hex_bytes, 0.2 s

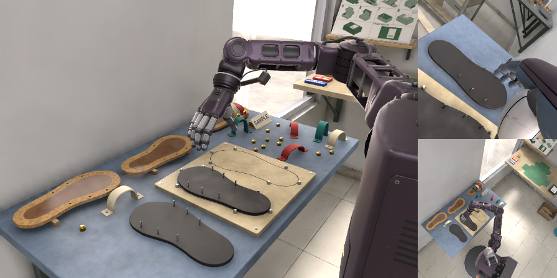R 31 365 744, 6 100 -5, -60 0 -80, 81, tips 12 -23 95, 18 102 96, 3 102 98, -11 103 94, -24 99 76. Base. Camera 513, 1 44 90, 100 -2 0

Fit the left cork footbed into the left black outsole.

7E7802912800800800000800800800800800800800800800800800800800800800800800800
